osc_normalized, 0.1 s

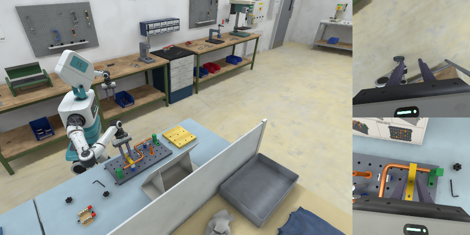R 368 -339 111, 17 -30 -94, -86 -50 0, 38. L 202 470 183, 0 0 -100, 98 17 0, 50. Base. Camera 541 -1418 1147, 14 82 -56, 98 -18 -2

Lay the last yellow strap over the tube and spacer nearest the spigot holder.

[-0.011, -0.037, 0.050, -0.001, 0.000, -0.013, 0.41, 0.000, 0.000, 0.000, 0.000, 0.000, 0.000, 0.22, 0.000, 0.000, 0.000]
